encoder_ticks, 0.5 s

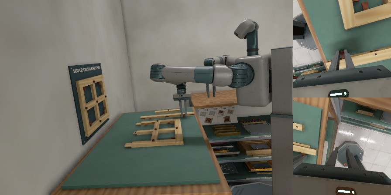R joints 98 39 -87 137 100 -91 147, 411 -149 974, 1 0 -100, -76 -65 -1, 33. L joints 101 28 -109 115 -87 73 24, 522 94 873, -1 0 -100, 88 48 -1, 19. Torso joints 653. Base. Camera -345 1412 1314, 67 -72 -17, -74 -66 -12
3167,2497,1062,3605,3186,1011,3726,33,3192,2365,805,3354,1057,2882,2317,19,653,0,0,2048

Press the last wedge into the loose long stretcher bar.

3166,2498,1061,3604,3186,1011,3724,33,3185,2343,809,3324,1062,2883,2310,0,653,0,0,2048
